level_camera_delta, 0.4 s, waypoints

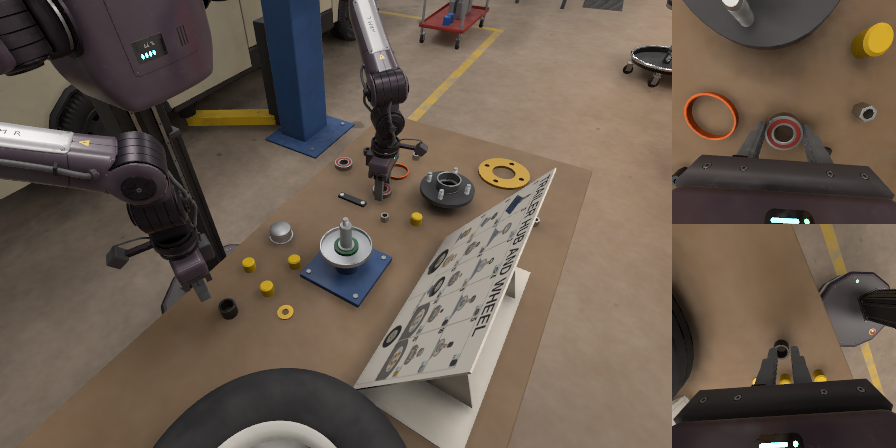R -270 568 404, 1 100 0, -55 0 84, 19. L 101 652 777, 0 100 0, -39 0 -92, 51. Base. Camera 664, -3 71 71, 100 4 0

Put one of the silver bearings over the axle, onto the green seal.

R500500500500500500500 L492415480500500500488 B500500500
